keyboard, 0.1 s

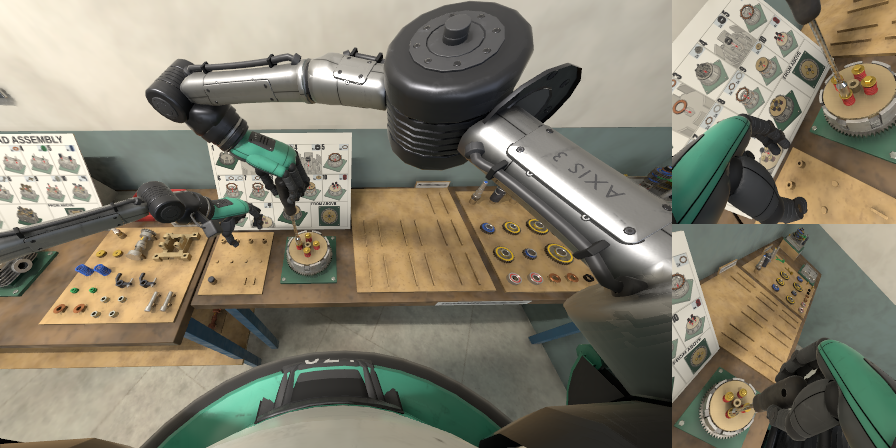R -105 319 347, 1 100 0, 100 -1 3, 26, tips 15 27 124, 21 67 125, 4 67 125, -13 61 122, -28 64 109. L -238 483 355, 1 100 -2, -56 -1 -83, 60, tips 15 -9 124, 23 -84 126, 6 -84 125, -10 -41 66, -21 -39 59. Base. Head -3 51. Camera 596, 0 78 62, 100 0 0

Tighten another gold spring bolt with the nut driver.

R> x15
